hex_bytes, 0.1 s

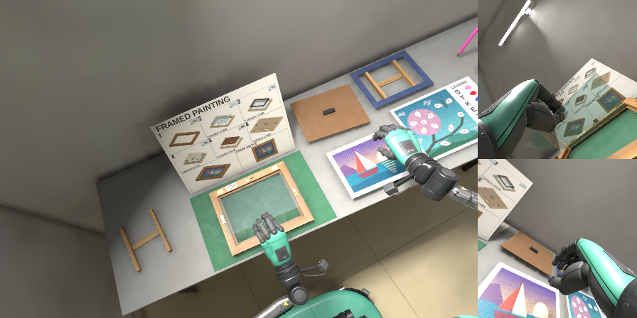R 296 845 387, -14 89 44, -26 -46 85, 19, tips 15 30 124, 21 64 125, 4 64 125, -12 65 122, -28 67 109. L -51 893 187, -44 38 81, 4 91 -40, 0, tips 15 -38 123, 21 -49 125, 6 -49 124, -12 -48 120, -27 -49 109. Base. Camera 1009, -14 91 39, 99 15 0

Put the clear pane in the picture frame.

800800800800800800CD180080080080080080080080080080080080080080080081E7FC8388137F5810FFF800800800800800800800800800800800800800800800800800800
